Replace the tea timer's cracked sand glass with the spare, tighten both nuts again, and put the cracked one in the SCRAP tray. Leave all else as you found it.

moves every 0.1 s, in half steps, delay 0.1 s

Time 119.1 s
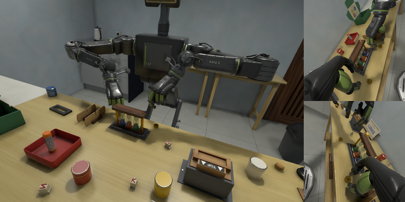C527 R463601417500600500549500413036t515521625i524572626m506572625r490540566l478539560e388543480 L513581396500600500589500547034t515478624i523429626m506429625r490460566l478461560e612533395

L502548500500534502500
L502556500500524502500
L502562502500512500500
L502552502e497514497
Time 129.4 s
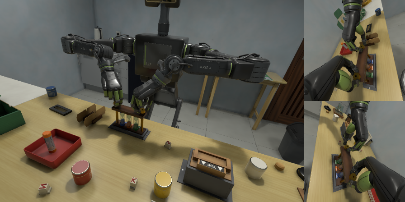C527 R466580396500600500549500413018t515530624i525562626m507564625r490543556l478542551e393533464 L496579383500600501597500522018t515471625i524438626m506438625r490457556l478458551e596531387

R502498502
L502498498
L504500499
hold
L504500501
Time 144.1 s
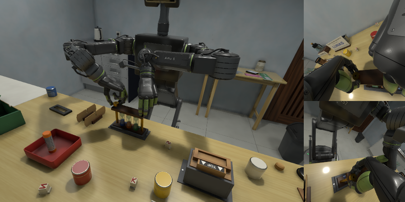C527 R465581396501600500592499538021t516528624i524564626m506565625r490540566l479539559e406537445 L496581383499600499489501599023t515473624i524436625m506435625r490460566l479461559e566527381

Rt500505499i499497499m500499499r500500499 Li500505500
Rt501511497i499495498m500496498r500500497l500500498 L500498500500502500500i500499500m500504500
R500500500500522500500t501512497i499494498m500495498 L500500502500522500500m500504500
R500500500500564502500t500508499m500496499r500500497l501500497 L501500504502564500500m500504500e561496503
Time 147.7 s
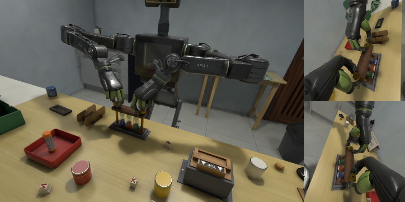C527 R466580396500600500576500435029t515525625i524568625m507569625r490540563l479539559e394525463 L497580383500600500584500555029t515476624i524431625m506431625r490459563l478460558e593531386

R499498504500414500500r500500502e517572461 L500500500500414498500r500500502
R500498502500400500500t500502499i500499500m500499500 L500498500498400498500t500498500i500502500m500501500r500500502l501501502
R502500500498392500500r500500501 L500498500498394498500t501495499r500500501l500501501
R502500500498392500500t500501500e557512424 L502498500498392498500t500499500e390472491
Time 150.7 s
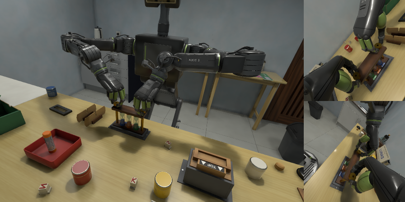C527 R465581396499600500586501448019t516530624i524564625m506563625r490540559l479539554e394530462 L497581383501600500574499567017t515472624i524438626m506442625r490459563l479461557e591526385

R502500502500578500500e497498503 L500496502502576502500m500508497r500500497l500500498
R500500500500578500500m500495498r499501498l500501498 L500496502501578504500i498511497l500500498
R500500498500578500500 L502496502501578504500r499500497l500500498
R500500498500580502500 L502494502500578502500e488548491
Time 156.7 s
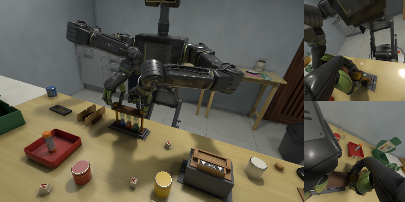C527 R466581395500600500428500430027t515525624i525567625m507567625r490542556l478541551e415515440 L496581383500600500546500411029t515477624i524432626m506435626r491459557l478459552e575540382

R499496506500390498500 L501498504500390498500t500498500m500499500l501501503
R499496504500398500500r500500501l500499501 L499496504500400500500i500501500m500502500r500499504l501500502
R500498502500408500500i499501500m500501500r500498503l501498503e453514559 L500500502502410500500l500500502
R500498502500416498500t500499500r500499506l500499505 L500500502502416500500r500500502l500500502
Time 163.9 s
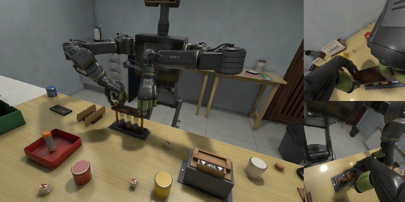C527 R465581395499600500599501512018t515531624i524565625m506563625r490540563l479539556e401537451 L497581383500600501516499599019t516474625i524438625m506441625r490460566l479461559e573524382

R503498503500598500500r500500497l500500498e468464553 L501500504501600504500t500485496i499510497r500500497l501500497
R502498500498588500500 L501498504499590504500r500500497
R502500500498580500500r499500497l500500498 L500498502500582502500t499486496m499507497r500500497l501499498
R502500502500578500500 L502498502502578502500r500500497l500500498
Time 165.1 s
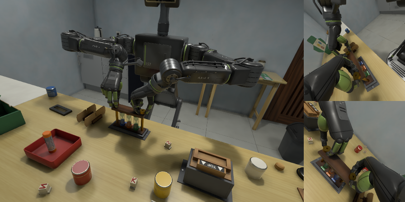C527 R466581396501600500477500403018t514530624i524564625m506563625r490541556l478542551e401527451 L496581383500600499586499450018t515472624i525438626m506440625r490458557l479459552e589538384

R502500500502606502500t502511497i499495499m500496499r500501500e587450427 L504494501500606502500t501490498i498508498m500507497e405494484
R500498500501568504500t501504499i500498499m500499499e560450458 L504492501500566500500t501497499i499503499m500502499l501500500
Rt500499500i500501500m500501500r500499500e528468485 Lt501501500i500499500m500499500r500501501l500501501
R500498502t500497500i500504500m500503500r500499500e506478499 Lt501503500i501496500m500497500
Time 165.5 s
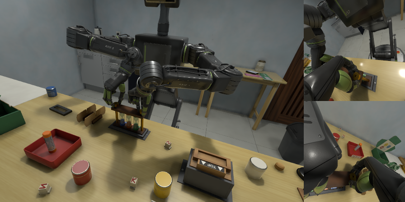C527 R466581395500600499420500440019t514530624i524564625m506563625r490542556l478542551e416520438 L496581383499600501535501406019t514472624i524438626m506439626r490458556l478459551e572541382

R502496502500492500500t501497500i500505500m500504500e499482506 L504494501498490500500t501504500i500495500m500496500
R502496502500454498500i500503500e471484529 L502494500498454500500t500505500i500494500m500492499r500501502l500500502
R501498504502414498500e435504556 L502498500500414498500t500501500r500501506l501501505
R499496506502394500500 L502498502500392498500t500499500i499499499m500497499
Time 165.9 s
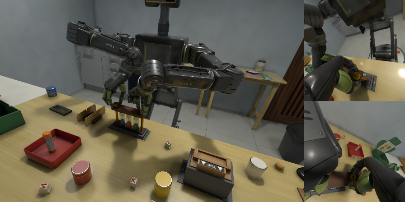C527 R466581395500600500428500430027t514526624i524569625m506567625r490542556l478542551e415516440 L497581383500600500546500411029t515476624i524432626m506433626r490459558l478459552e575540382

R499496504500390500500 L499498504500390500500l500500502
R499498504500398498500 L499498504500400502500m500501500r500500502l500500502
R499498504500406498500t500499500r500499504l500499503e453516566 L501500504502410500500r500500502
R500498502500414498500m500501500 L502500502502416500500r500500502
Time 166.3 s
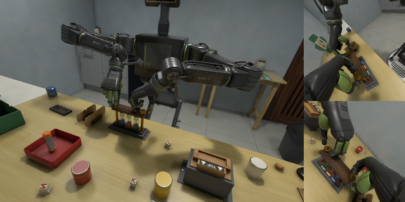C527 R466581396499600501498501400028t515525624i524569625m506568625r490542556l478542551e400520455 L497581383500600499595499470030t515476624i524431625m506430625r490460563l478460557e593538386

R500498500498420498500r500499507l501498506 L502500502502420500500r500500502l500500502e517488506
R500498500498426498500l500499503 L502498502500426498500
R500496500500426498500r500500504l500500503 L500498502500426498500l501500501
R500496500500424498500l500500502 L500498502500424498500
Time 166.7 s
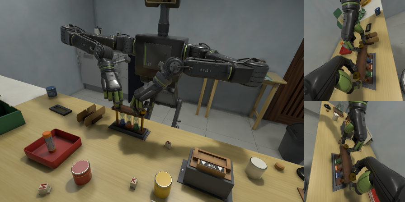C527 R466581396499600500555501416029t515525624i524569625m506569625r490540563l478540556e394522463 L497581383500600500596500528030t515476624i524431625m506431625r490460566l478461559e597535387

R502498500498424498500r500500502e501552484 L500502502500424498500
R502498500498418500500e511574468 L500500500498420498500
R500500502500406500500l501500501 L500498500498406498500
R500500502500394500500t500503500i500499500l501499501 L502500500498396498500t500499500
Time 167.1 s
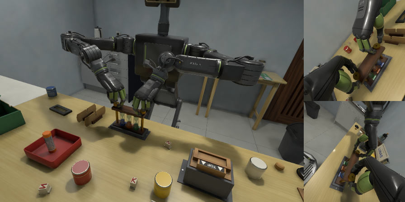C527 R466581395499600500591500459029t515525624i524569625m506569625r490540566l478540558e395532460 L497581383500600500565500576030t515476624i524431625m506431625r490460566l479460559e589533384

R500498500500388500500t501507499i499497500m500498500r500500499l501500500 L502500502500390498500t501494499i500502500m500502499r500500499l500500499e386482488
R502498500500406500500t500502500i500499500m501500500r499500500l500500501 L502500502498406498500t500499500i500499500m501500500r499500500l500501500e405458494
R502498500500448500500t500499500m500499500 L502496500498446498500t501494499i500502500m500502500r500500499l500500499
R502496502500484500500t500497500 L502496500t501490498i500504499m500504499r500500497l500500497
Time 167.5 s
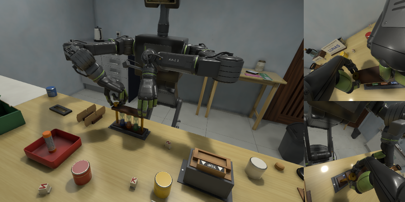C527 R465581395500600500595500532024t515529624i523567625m506568625r490540566l479539559e405538446 L497581383499600500496500600026t515473624i524432625m506432625r490460566l479461559e568529381

Lt501487497i499506499m500506498l501500497
Lt501492498i499503499m500503499r500500497l501499497
Lt500501500i500501500m500499501r500500497l501499498
Rt500503500i500497500m500498500 Lt500499500i500502500l500500498
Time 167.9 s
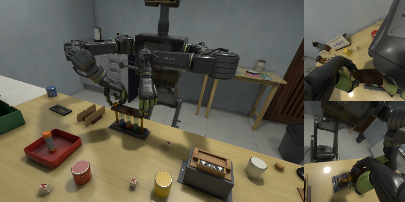C527 R466581396500600500592500539027t515526624i524567625m506567625r490540566l479539560e406537445 L497581383500600500489500599019t515469623i523433625m506436623r490460563l479460556e566528381

R500500500t500505500i500495500m500496500 Lt500495499i500504499m500501500r500499497l500500498e498490502
R500500498 L502500500t501491498m500503499l500500498e500482502
R502500500498502500500t500499500i500495500m500496500 Lt501490498i499505499m500504499r500499498l500499498e500484502
Ri500495500m500501500 Lt501489497m500503499r500499498e500484502
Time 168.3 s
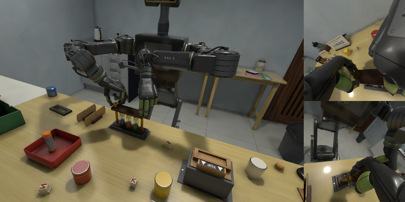C527 R465581395500600500592500539021t515528624i524563625m506565625r490540566l479539560e406537445 L497581383500600500489500599019t515470624i524434625m506436624r490459559l479460553e566526382

R500500500500502502500t500505499i499499500m500499500l500500499 L502500500500502500500t501489497i499506499m500503499l500499499
R500500500500504502500t501513497i499498499m500497499r500500497l500500498 L502500500500504500500t501488497i499508498m500504499r500499498l500499499
R502500502500536500500l501500497 L502500500500536500500
R503500503500578500500i499496498m500496498r501500497 L502502502502578500500m500503499r499499499
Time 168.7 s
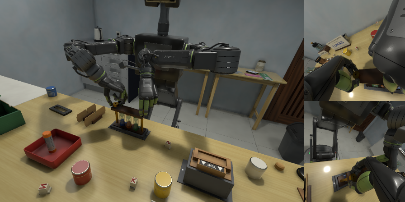C527 R465581395499600500593501537020t515529624i524562626m506564625r490540565l478539559e406537445 L497581383500600500491500600018t515469624i523434625m506438624r490458557l478459552e566524382

R503500505500602500500i499495498m500495498r500500497l501501498e449484567 L501502504502602502500r499499499
R503498505498608500500t501512497i499494498m500494498r500500497l501500498 L501500504502610502500
R502498502498598500500r500500497l500500498e468458555 L499500504501600504500
R500498500500586498500t502513497r500500497l500500498 L499498504501588504500
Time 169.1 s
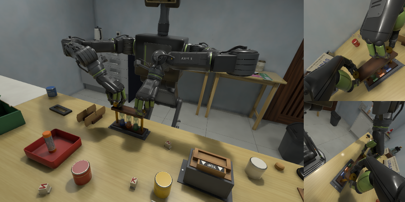C527 R466581396499600500596501471019t515530624i524562625m506564625r490540562l479540556e396534458 L497581383501600501554499584017t515469624i523434625m506438624r490457556l478458551e585525384

R500498500500580498500t502514496i499494498l500500498 L499498504499580504500
R502500502500578500500r500501497l500501498e496484509 L500498502500578502500
R502500502500578500500t501514496l500501498e503502495 L500496502500578502500
R500498500500578500500m500494497 L498496500499576504500
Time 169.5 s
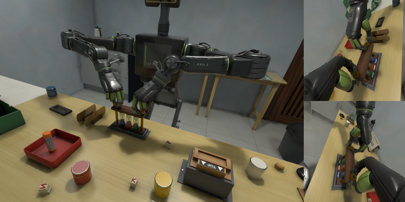C527 R466581396499600500562501421018t515530624i524562625m506564625r490540558l479540553e393528464 L497581383501600500593499537018t515469624i523434625m506438624r490457556l478458551e596528387

R498498498498580502500 L498496502499578504500
R500498498498580502500r500501499l500501499 L498494502500580502500
R500498500498584500500 L500496502500584502500
R500498500500596500500 L500496502500596502500e442568484
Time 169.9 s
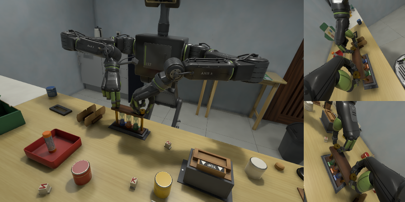C527 R466581396499600500509500400018t515530624i524562625m506564625r490541557l478541552e397528458 L497581383501600500598499480018t515468624i523434625m506438624r490457556l478458551e594532386

R498498498500606502500r499502499 L501496504498606502500
R500498498500612502500e579480417 L502498502500610500500
R500498500500602502500t501510498i499496499m500495499r500501500e580452433 L502496502500602500500t501492498i500506499m500503499
R498496500500562502500t500503500i500499500m500499500r500499500e553452464 L503494505498562500500t501498500i500502500m500501500
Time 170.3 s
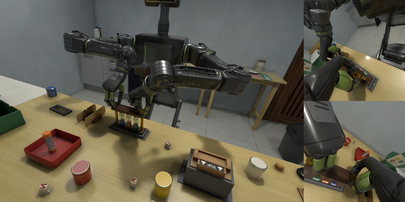C527 R466581395501600500438500422018t515530624i524562625m506564624r490543556l478542551e410526442 L496582383500600501558500418018t515468624i523434625m506437624r490457556l478458551e578541382

R498496502t500499500i500502500m500501500e521468490 Lt501501500i500499500m500499500
Rt501498500i500504500m500504500r500499500e506478501 L503494503t501503500i500496500m500497500
R500498502502488500500t501498499i500504500m500504500 L504494501500488500500
R500498502502450500500i500503500m500502500e465488531 L502496500500448500500i500499500
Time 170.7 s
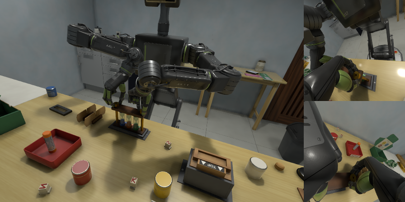C527 R466581395500600499419499441023t514526625i524563625m507565625r490542556l478542551e417518437 L496581383500600500533500406022t515471624i524432625m506435625r490457556l478458551e571541382

R500496502502410498500 L502498500500410498500i500502500
R501496506500392498500 L502498502500392498500e593486516
R501498506500390498500t500501500 L501498504500390500500
R499498506500398500500i500501500r500500501 L501498504500398500500
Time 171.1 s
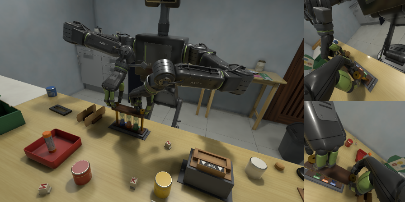C527 R466581395500600500462500408027t515525624i524566625m507567625r490541556l478542551e406517448 L497581383501600500578499437024t515472624i524431626m506433625r490457556l478458551e585540384

R500498502498408498500i500502500m500501500r500500503l500499501 L500498502500408500500
R500498500500414498500r500499503l501498505 L500500502500416500500t500503500m500499500r500500503l501502502
R500498502500420498500t500499500r500499506l500499504e481504533 L502500502500422500500i500499500l501502503e513490505
R500498502500424498500l501499506 L501500504500426500500r500500503
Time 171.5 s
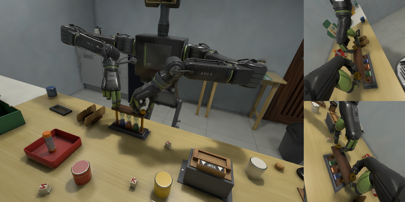C527 R466581396499600501531501405028t515525624i524568625m507568625r490541558l478541553e396521461 L497581383501600500600499503025t515473624i524432626m506433625r490458557l478459552e596535387

R500496500498426498500 L500500502500426498500m500499500r500500503l500501502
R500498500498426498500r500500502l501499503e497538495 L500500502500426498500r500502505l501502503
R500496500498424500500r500500502e504560480 L500498500498426498500
R502498500500418500500r500500502e514574464 L500500500498418498500r500502503l500500502
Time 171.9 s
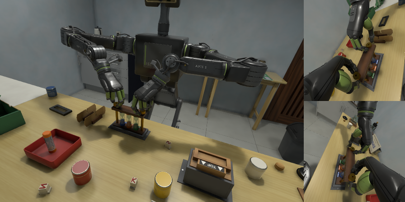C527 R466581396500600500576500435029t515525624i524568625m507568625r490540563l479539558e394525463 L497581383500600500583499555028t515474624i524431626m506432625r490458561l479461555e594534386

R502498500500406500500r500500502l500500501 L502500500500404498500m500499501r500500502l500500501
R500498500500394500500t500501500i500501500 L502498500498396498500t500498500i500502500m500500501r500500502l500499502
R500500500500390500500t500506499i499499500m500498499r500500499l500500499 L500500502498392498500t501493499i499504499m500503499r500499500l500499501e386474488
R500500500500408498500t500501500i500501500m499500500r499500500l501500500 L500500502498408498500t501488498i499506499m500505498r500500497l501499498e407452494
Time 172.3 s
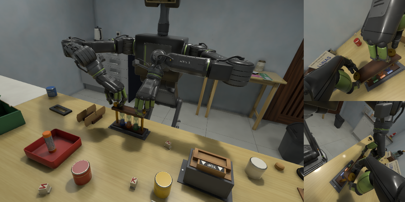C527 R465581395499600500600501498029t515525624i524568625m507568625r490540566l479539560e399536453 L497581383500600500530500595028t515475624i524432626m506431626r490460565l479462558e578534382

R500498500500452500500t500505500i500498500m500497500r500500499l500500499 L502498500498450498500t500501500i500499500m500501500r500500501l500500501
R502498502t501509498i500495499m500495499r500500497l500500497 Lm500498501
Rt501512497i499494499m500494498l501500497 Lt501504501r500500502l500500502
Rt499497501i500501501m500502501r500500502l500500502 Lt501502501
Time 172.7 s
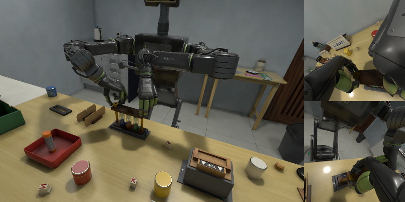C527 R465581395500600500592500539022t515530624i524566625m506566625r490540564l479539558e406537445 L496581383500600500488500599025t514473624i524433625m506434625r490460565l478461559e566528381

R502498500500500500500t499495501r500500502l500500502
Rt499495501r500500502l500500502 Lt500499500i500501500
Rr500500501
Rt500505500i500495500m500495500 Lt500493499i500504500m500505500
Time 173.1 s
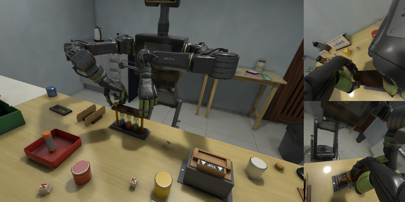C527 R465581395500600500592500539027t515526624i524568626m506568625r490540565l479539559e407537445 L497581383500600500488500599028t515475625i524432625m506433625r490460566l478461559e566528381

Ri500494500 Lt500498500i500505500e502488500
Rt500506500i500499500m500494500 Li500501500m500505500
R500500502500502500500t500503499i500496499m500498499 L502500500500502500500m500505500e502482502
Rt501513496i499491497m499493497r500501498l500500499 Li500498500m500505500e502480502
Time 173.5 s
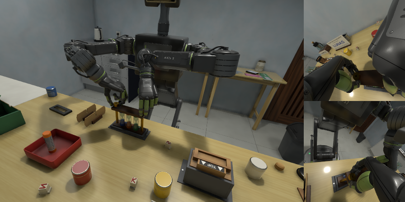C527 R466581395500600500592500539021t515529625i524566626m507564626r490540566l479539559e406538445 L497581383500600500489500599022t515474625i524436625m506438625r490460566l478461559e566525382

Rt502519493i498488496m499491495r500500497l501500497 Lm500505500
R500498500498506502500t503521493i498488496m500490495r500500497 L502500502500504500500t500493498i500503499m500501499
R502498502498530502500r500500497l501501497 L502500502500530500500t501482495i499508498m500505497r500500498l501500498
R502498502500556500500t503520493i498487496r500500497 L502500502502558500500t502473491i498513496m499510494r500500497
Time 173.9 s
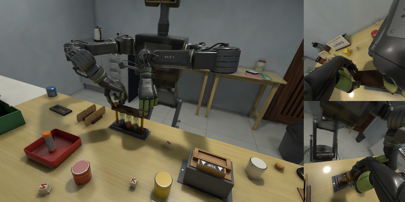C527 R466581395500600500593500537018t514531624i524565626m506563625r490540563l479539557e406538445 L497581383500600500491500600022t515474625i524434625m506441626r490460566l478461559e566523382

R501498504500572500500t503522492i498486496m499490496r500500497l500500498e461492549 L501500504502572502500t502471490i498515495m499512494r500500497l501500497
R501498504500578500500t504525490i497485495m499489495r500500497l500500498 L501498504502578502500t501473490r500500497
R503498505500578500500m499489496l500500498 L502498502502578502500r500500497l501499498
R502498500500480500500r500501498l500501498 L500498502500480500500i498518494r500500497l501499498e478496497
